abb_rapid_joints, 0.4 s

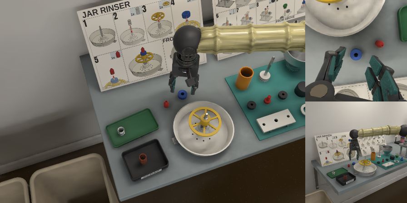R joints 111 23 73 79 -70 -85 -84, 855 -35 69, 1 0 -100, 69 73 1, 57. Torso joints 432. Camera 416 369 975, 43 -27 -86, -57 -82 -3
MoveAbsJ [110.6,23.2,73.3,79.2,-70.1,-85.5,-84.1], vmax, fine, tool0;
g_MoveTo 57.4;
Set_torso [431.5];

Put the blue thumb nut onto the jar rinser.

MoveAbsJ [108.4,23.5,72.2,80.6,-71.8,-82.7,-83.2], vmax, fine, tool0;
g_MoveTo 49.7;
